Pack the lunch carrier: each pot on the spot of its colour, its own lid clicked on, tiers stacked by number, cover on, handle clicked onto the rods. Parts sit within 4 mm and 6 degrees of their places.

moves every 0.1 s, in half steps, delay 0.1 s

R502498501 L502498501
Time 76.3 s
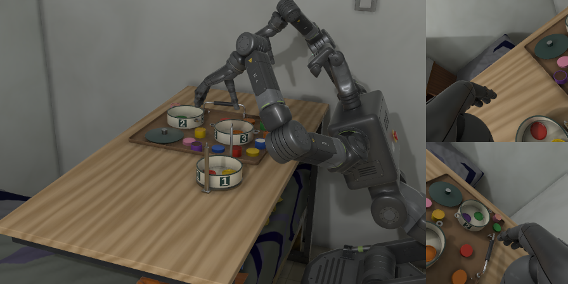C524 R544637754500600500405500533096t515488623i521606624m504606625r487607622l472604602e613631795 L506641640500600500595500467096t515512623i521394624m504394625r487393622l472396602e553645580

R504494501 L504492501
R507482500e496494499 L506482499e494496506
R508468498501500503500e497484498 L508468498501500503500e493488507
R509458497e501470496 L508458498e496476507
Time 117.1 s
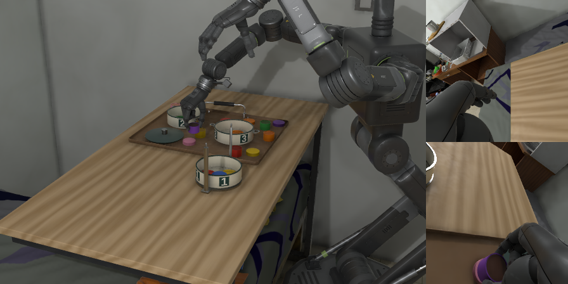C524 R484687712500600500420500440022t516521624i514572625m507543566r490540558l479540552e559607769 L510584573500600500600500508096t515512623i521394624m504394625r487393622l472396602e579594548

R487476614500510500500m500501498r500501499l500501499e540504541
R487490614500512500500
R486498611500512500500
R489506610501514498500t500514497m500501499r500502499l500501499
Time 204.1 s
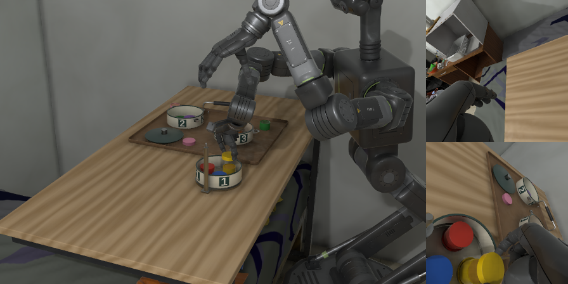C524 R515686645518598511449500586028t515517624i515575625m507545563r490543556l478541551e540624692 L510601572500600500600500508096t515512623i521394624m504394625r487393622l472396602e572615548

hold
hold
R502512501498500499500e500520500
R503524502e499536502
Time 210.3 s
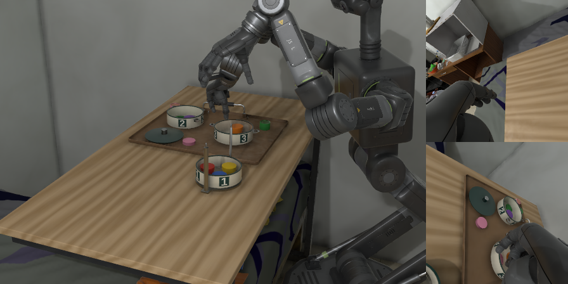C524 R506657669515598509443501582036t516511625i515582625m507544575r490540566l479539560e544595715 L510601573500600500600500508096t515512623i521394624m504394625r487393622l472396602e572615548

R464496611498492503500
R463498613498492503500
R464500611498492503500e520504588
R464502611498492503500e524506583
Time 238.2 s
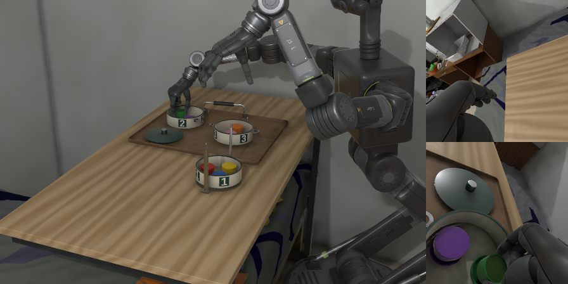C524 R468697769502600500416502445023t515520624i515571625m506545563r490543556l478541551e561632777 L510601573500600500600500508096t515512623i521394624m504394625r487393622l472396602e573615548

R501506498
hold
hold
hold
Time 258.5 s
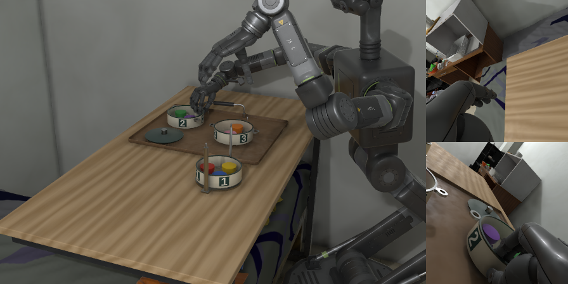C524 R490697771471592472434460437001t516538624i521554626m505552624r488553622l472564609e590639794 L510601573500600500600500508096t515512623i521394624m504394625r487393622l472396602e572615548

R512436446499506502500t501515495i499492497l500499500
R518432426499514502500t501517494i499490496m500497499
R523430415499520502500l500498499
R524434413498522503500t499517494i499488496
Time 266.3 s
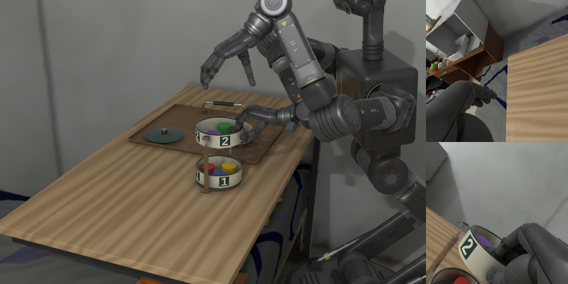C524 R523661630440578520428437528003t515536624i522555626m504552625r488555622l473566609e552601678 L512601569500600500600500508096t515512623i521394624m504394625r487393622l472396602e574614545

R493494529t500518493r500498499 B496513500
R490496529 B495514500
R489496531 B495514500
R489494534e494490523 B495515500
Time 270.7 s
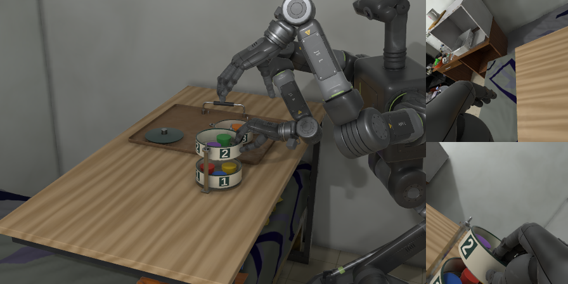C524 R523672630437575521430434525003t515536624i521556626m504552625r487555621l472564609e552608674 L521601547500600500600500508096t515512623i521394624m504394625r487393622l472396602e584614523

Rr500498500l501500500
hold
R503502502
R503514502r501497499
R503528502
R502534501500500500500
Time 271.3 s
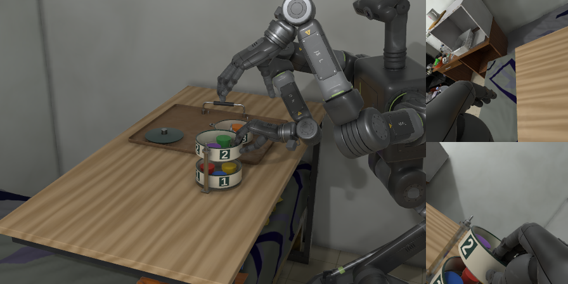C524 R523674630437575522430434525003t515536624i521556626m504552625r487555622l473564609e552609674 L521601548500600500600500508096t515512623i521394624m504394625r487393622l472396602e584614523

R502538501
R503536502
R503528502502500501500
R503520502
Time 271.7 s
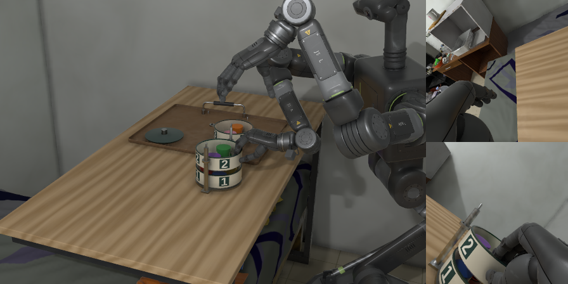C524 R523682630438575521429434526003t515536624i521556626m504552625r488555622l473564609e551616672 L521601547500600500600500508096t515512623i521394624m504394625r487393622l472396602e584614523

R502510501
R502502501
hold
hold
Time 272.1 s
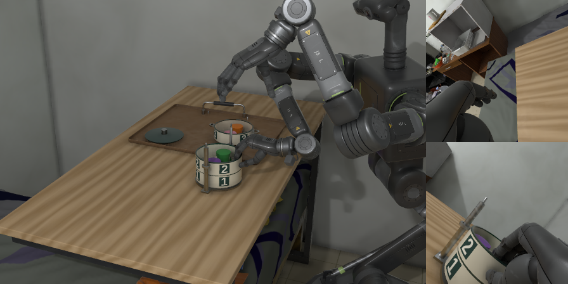C524 R523685630438576522429434526003t515536624i521556626m504552625r488555622l473564609e551618672 L521601547500600500600500508096t515512623i521394624m504394625r487393622l472396602e584614523

R502498501500500500500t500513496i499492497m500498499r500498499
Rt500504499i500498499m500499500r500499500
Rt500499500i500501500m500501500r500501500l500501500
Rt500499500i500501500m500502500r500502500l500502500
Rt500498500i500501500m500502500r500502500l500503500
Rt500498500i500502500m500503500r500503500l500503500
Rt500494500i500507500m500508500r500508500l500506500
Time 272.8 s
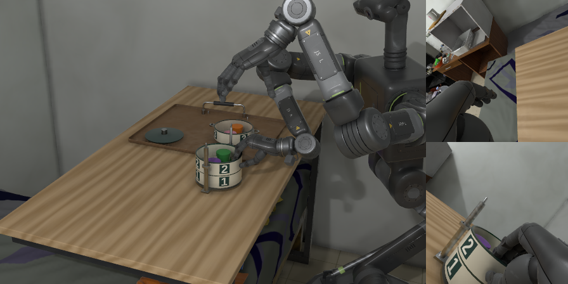C524 R523685630438576522429435526007t515534624i521559626m504554625r488557622l473566609e551618672 L521601547500600500600500508096t515512623i521394624m504394625r487393622l472396602e584614523

Rt500491500i500508499m500510500r500508499l500506500
Rt500494500i500505499l500503500
Rt500499500l500500501
R503494502t500502500l500497500
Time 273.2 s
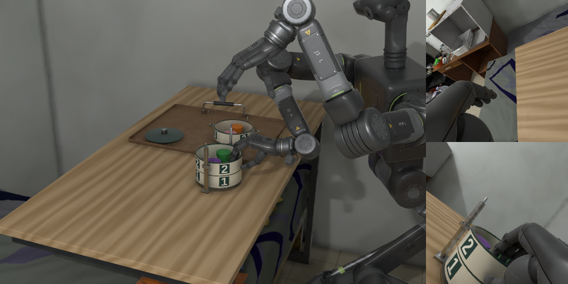C524 R523685630438576522429434526024t515526624i521566625m504564625r488565622l473572609e551618672 L521601547500600500600500508096t515512623i521394624m504394625r487393622l472396602e584614523

R503480502i500499500m500501500l500496500
R501458503e504470505
R501430503e507444514
R502410508e511432524
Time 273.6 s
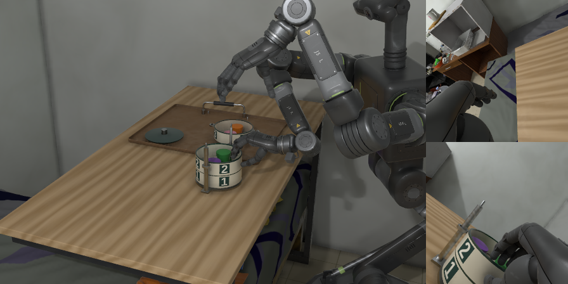C524 R523682630438575522429434526022t515528625i521565625m504565625r488566621l473568609e551616672 L521601547500600500600500508096t515512623i521394624m504394625r487393622l472396602e584614523

R498400525e509430544
R493406546498498496500e512428573
R483424575496488478500
R476446597494478462500
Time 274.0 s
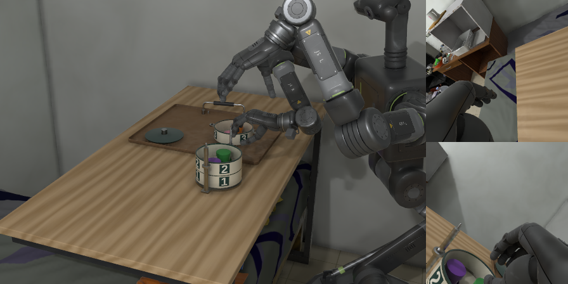C524 R522663634439576521428435525022t515528625i521565625m504565625r488566621l473568609e553602681 L522601547500600500600500508096t515512623i521394624m504394625r487393622l472396602e584614523

R474466610493472457500
R475482613492472458500
R475494613491474463500
R473504612491476463500
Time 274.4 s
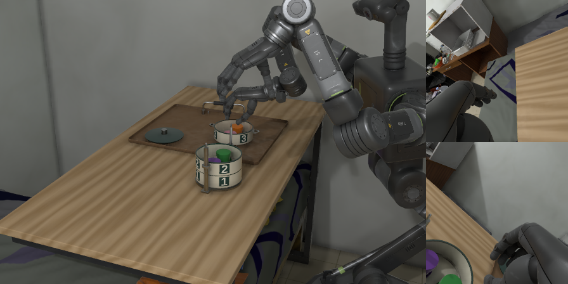C524 R517657654459591509410458514022t515528625i521565625m504565625r488566621l473568609e560594720 L521601548500600500600500508096t515512623i521394624m504394625r487393622l472396602e584614523

R474516610496476463500e578536632
R473526609497476464500
R473534605502478465500
R475542601503478466500
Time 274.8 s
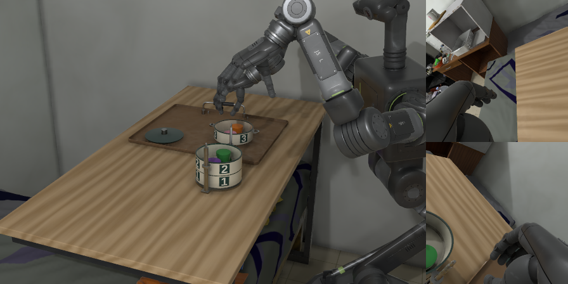C524 R513659673481598501402481501022t515528625i521565625m504565625r488566621l473568609e575602748 L521601548500600500600500508096t515512623i521394624m504394625r487393622l472396602e584614523

R475550599506478466500
R477554595507478468500e516524520
R478558591508476467500
R476558590506476466500
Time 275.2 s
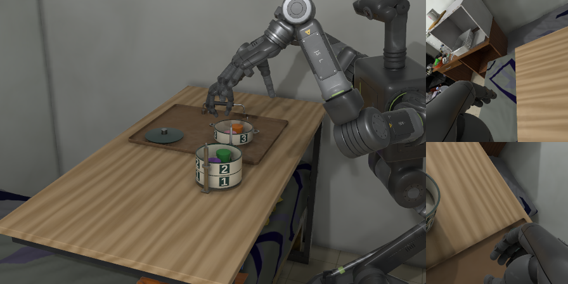C524 R508670695507600502402508484022t515528625i521565625m504565625r488566621l473568609e582609756 L521601548500600500600500508096t515512623i521394624m504394625r487393622l472396602e584615523

R479556582505478467500
R484552571506480473500
R490542551504488483500
R495532533
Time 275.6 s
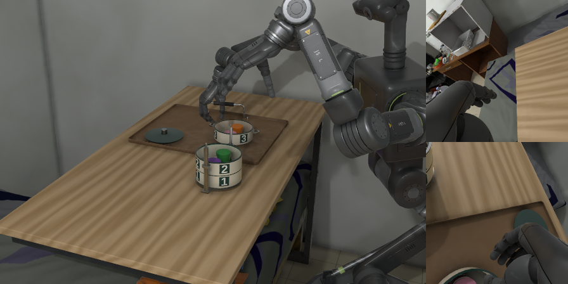C524 R504682712529595509409530471022t515528625i521565625m504565625r488566621l473568609e579614755 L521601548500600500600500508096t515512623i521394624m504394625r487393622l472396602e584615523

R499516516
hold
hold
hold
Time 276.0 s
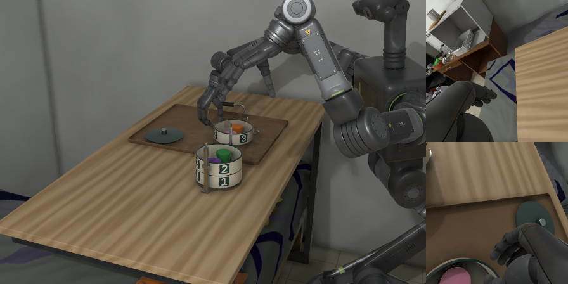C524 R504686717531594510411533469022t515528625i521565625m504565625r488566621l473568609e578616755 L522601548500600500600500508096t515512623i521394624m504394625r487393622l472396602e584615523

hold
hold
R501496498
R502496497
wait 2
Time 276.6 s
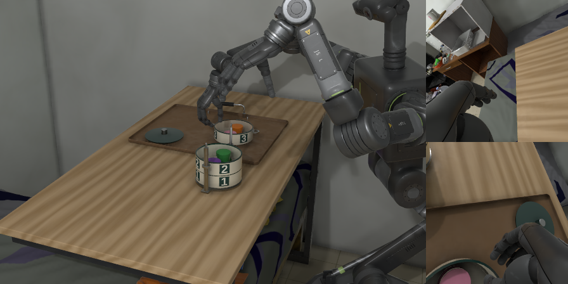C524 R504686716531594510411533469022t515528624i521565625m504565625r488566621l473568609e578616755 L521601548500600500600500508096t515512623i521394624m504394625r487393622l472396602e584615523

R501500498
R500510500
R500524500502500501500
R502538501e492506494
R503548499
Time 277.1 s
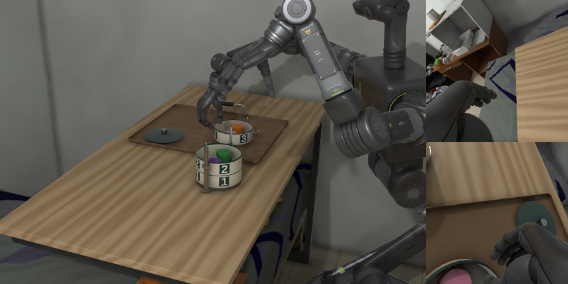C524 R503688716531595510411533469022t515528625i521565625m504565625r488566621l473568609e577617755 L521601548500600500600500508096t515512623i521394624m504394625r487393622l472396602e584615523

R503544499
R502534501
R502518501
hold
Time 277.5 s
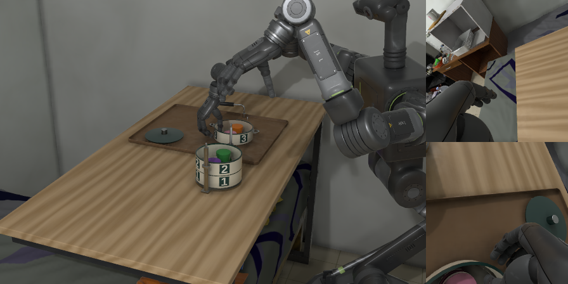C524 R503697716531594511411533470022t515528624i521565625m504565625r488566621l473568609e576619754 L521601548500600500600500508096t515512623i521394624m504394625r487393622l472396602e584614523

hold
hold
Rt500505500i500496500m500496500r500495500l500495500
hold
Rt500505500i500495500m500495500r500495500l500495500
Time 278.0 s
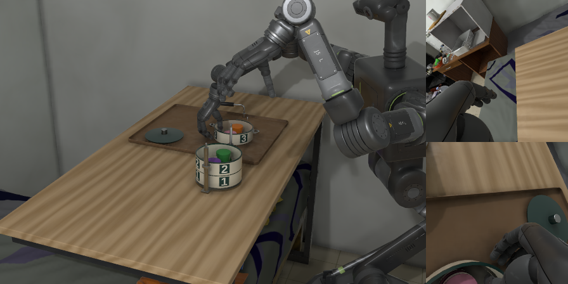C524 R503698716531595511411533469022t515528625i521565625m504565625r488566621l473568609e576620754 L521601548500600500600500508096t515512623i521394624m504394625r487393622l472396602e584614523

Rt500505500i500495500m500495500r500495500l500495500
Rt500505500i500495500m500495500r500495500l500495500
Rt500505500i500495500m500495500r500495500l500495500
Rt499505500i500495500m500495500r500495500l500495500
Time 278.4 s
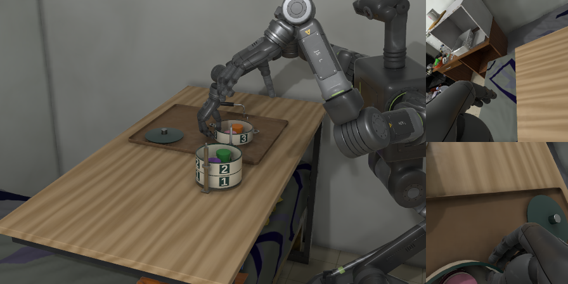C524 R503698716531595511411533469007t516536625i521558625m504558625r488558622l473560609e576620754 L521601548500600500600500508096t515512623i521394624m504394625r487393622l472396602e584614523

Rt499500500i500495500m500495500r500495500l500495500
Rt500502499i500499500m500500499r500495500l500495500
Rt501509497i500497498m500500499
Rt502516495i499494497m500498499
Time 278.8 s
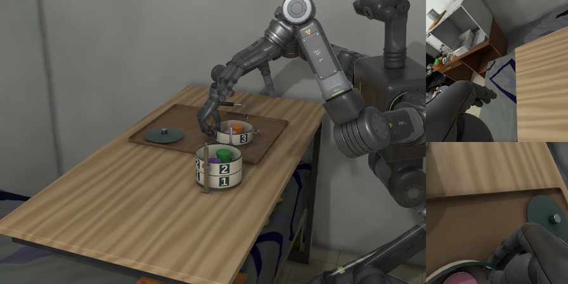C524 R503698716531595511410532469001t515537625i521553626m504553625r488551622l473553609e576620754 L521601548500600500600500508096t515512623i521394624m504394625r487393622l472396602e584614523

Rt502518493i499492496m500497498
R501486498t501516494i499491496
R501470496i500490496m501496498r500499500l500499500
R502442487m501495498r500497499
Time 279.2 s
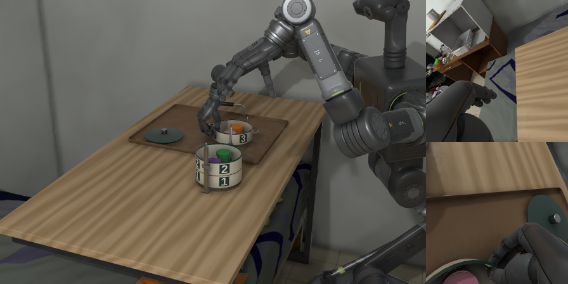C524 R504698716531595511411532469000t515541624i520554625m504554624r488550622l473552609e576620754 L521601548500600500600500508096t515512623i521394624m504394625r487393622l472396602e584614523

R501416474
R501408467500510500500e498462492
R501424469501524498500e494462484
R501440474501536498500e492464483
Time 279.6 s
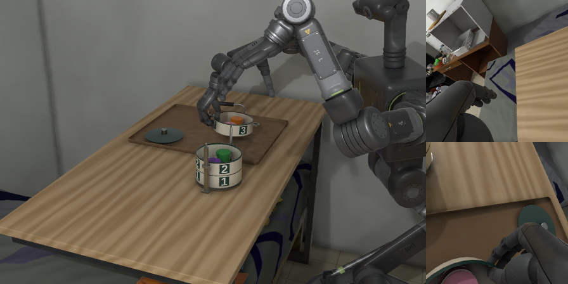C524 R503685712530595510410531471000t516541624i522555625m504555625r487549622l473551609e577615754 L521601548500600500600500508096t515512623i521394624m504394625r487393622l472396602e584614523

R501446469499540497500e487470479
R500438464499540497500e490466479
R502432458499540497500e486460471
R502428453501540498500e483456464
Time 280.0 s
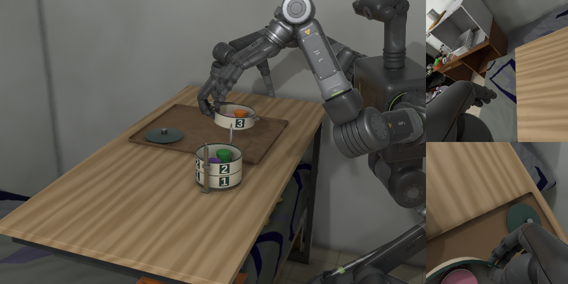C524 R503674706532595501405532495000t516541624i522555625m504555625r487548622l473551609e576608751 L521601548500600500600500508096t515512623i521394624m504394625r487393622l472396602e584614523

R503432452501540498500e482458462
R502434451499540497500e482460459
R501438452498542499500e483460457
R502446453498542499500e482462454
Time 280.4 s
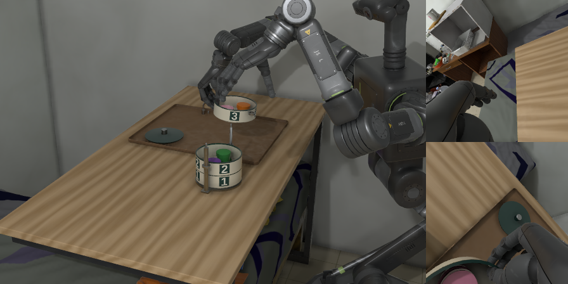C524 R503662698531595494407531519000t516541624i522555625m504555625r487548621l473551609e573600745 L521601548500600500600500508096t515512623i521394624m504394625r487393622l472396602e584614523

R502454453499540497500
R502460453499540497500t500514495i498489496m500493497
R502464453499540497500
R502472453498540499500
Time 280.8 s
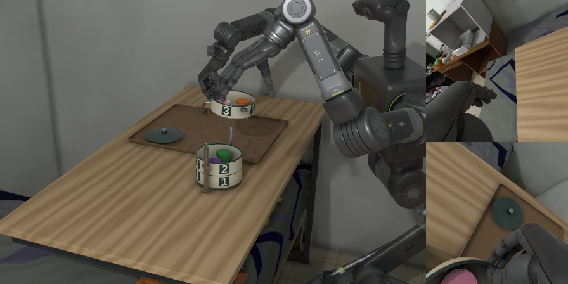C524 R503653688528595485416532544000t516541624i522555625m504555625r487548621l473551609e570593736 L521601548500600500600500508096t515512623i521394624m504394625r487393622l472396602e584614523

R502478453498540499500
R502484453498540499500
R502490453499540497500e482484445
R504496455498540496500e482486445
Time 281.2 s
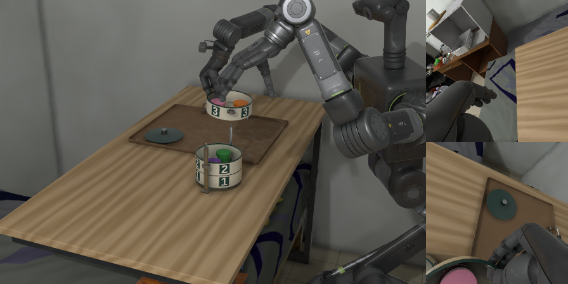C524 R503648677522595477434532568000t515540624i520555626m504554625r488547621l473551609e567589726 L521601548500600500600500508096t515512623i521394624m504394625r487393622l472396602e584614523

R503498459497540498500
R504500465498540499500
R504500469498540499500
R504500472498538499500
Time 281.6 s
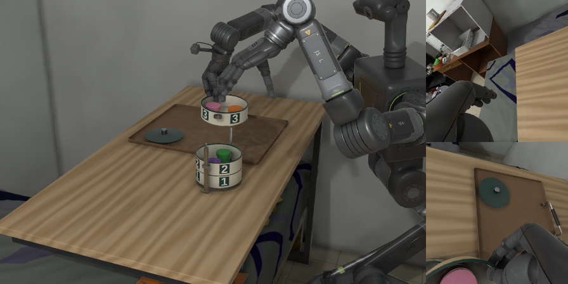C524 R503648668515595472456532584000t515540624i520555626m504554625r488547621l473551609e564586716 L521601548500600500600500508096t515512623i521394624m504394625r487393622l472396602e584614523

R503498473497536501500
R503502471497528501500
R502508468
R502510472
